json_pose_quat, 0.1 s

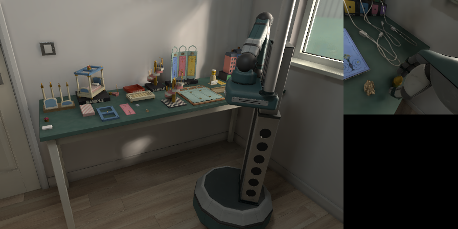R -48 -474 824, 22 -16 -96, -59 -81 0, 40, tips 15 19 124, 21 74 125, 4 74 125. Base. Camera 138 1390 1479, 22 -87 -45, -97 -26 3
{"arm": {"position": [-0.048, -0.474, 0.824], "rotation": [0.043, 0.941, -0.309, 0.133], "gripper": 0.040, "thumb": [0.015, 0.019, 0.124], "index": [0.021, 0.074, 0.125], "middle": [0.004, 0.074, 0.125]}, "base": [0.000, 0.000, 0.000]}

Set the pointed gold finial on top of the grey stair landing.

{"arm": {"position": [-0.049, -0.473, 0.819]}}
